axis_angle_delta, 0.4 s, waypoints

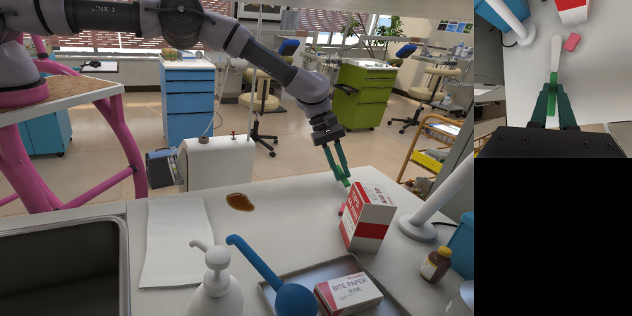R 1040 242 41, 56 -23 -80, -80 -40 -44, 15. Camera 1028 -483 426, -34 81 -48, 90 42 7

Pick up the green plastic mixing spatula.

position: -11.4 -7.2 -0.5; rotation: -0.07 0.08 0.99 25.3; gripper: 0.7
